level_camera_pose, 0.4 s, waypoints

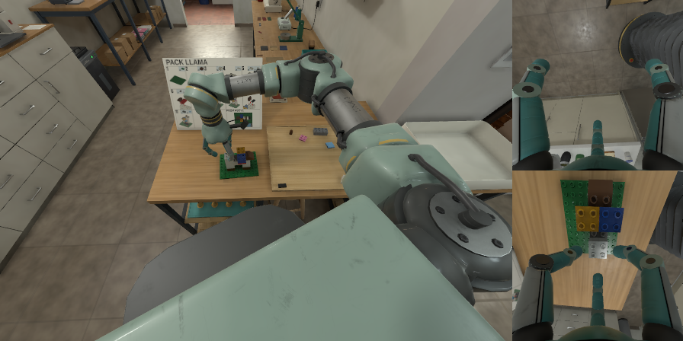R -115 482 406, 7 100 3, -37 6 -93, 53, tips 0 -35 148, 30 17 148, -30 17 148. L -519 270 -36, 0 100 0, 89 0 45, 142, tips 0 82 147, 71 -41 147, -71 -41 147. Base. Head -27 56. Camera 1437, 0 83 56, 100 0 0
R471621352507600503463506407053t500500500i500500500m500500500 L370568241500600500589500545142t500500500i500500500m500500500 B500500500 E500500

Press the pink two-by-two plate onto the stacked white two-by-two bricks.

R471621352507600503463506407142t500453499i541524498m459523499
